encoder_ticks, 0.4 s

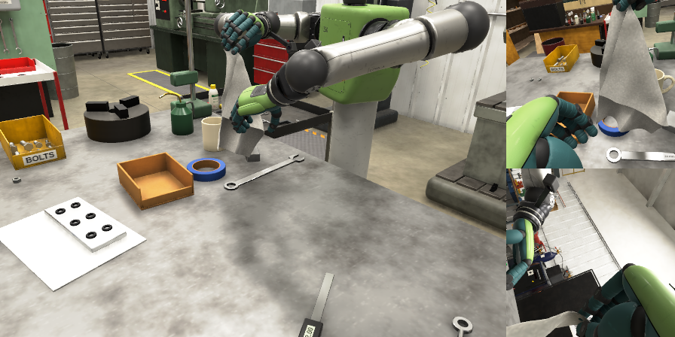R joints 91 9 -83 107 10 -50 48, 521 229 1248, 77 38 -52, 8 75 66, 0, tips 15 37 126, 21 53 126, 3 49 127, -12 47 122, -27 49 109. L joints -47 111 34 81 161 -65 -50, 509 386 1109, -22 -44 -87, -73 66 -15, 40, tips 15 -19 124, 21 -74 125, 4 -74 125, -13 -75 122, -27 -77 109. Camera 799 1168 1398, -30 -85 -43, -94 33 1
3088,2147,1099,3260,2158,1479,2598,0,15,37,126,21,53,126,3,49,127,-12,47,122,-27,49,109,1512,3309,2436,2971,3877,1311,1477,40,15,-19,124,21,-74,125,4,-74,125,-13,-75,122,-27,-77,109

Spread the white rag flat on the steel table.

3088,2146,1099,3260,2158,1479,2598,0,16,55,120,20,44,123,4,44,125,-12,48,122,-27,50,109,1479,3294,2449,3039,3895,1412,1460,40,15,-19,124,21,-74,125,4,-74,125,-13,-75,122,-27,-77,109
